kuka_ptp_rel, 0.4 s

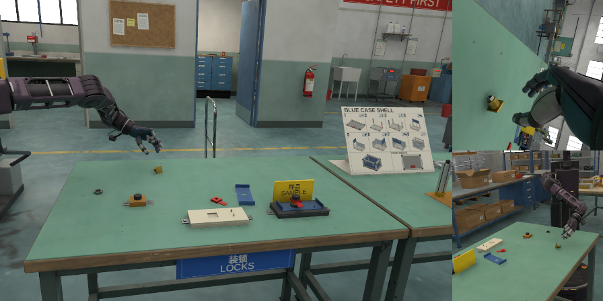R joints 93 1 -129 63 52 -79 58, 638 -92 82, 6 -76 -64, 100 7 0, 38, tips 13 14 105, 20 65 106, 5 65 105, -9 34 55, -18 32 50. Torso joints 648. Base. Camera -58 -1227 504, 66 69 -30, 73 -68 5

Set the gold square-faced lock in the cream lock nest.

PTP_REL {A1 -1.68, A2 0.56, A3 -0.36, A4 -0.85, A5 -1.06, A6 1.42, A7 0.66}
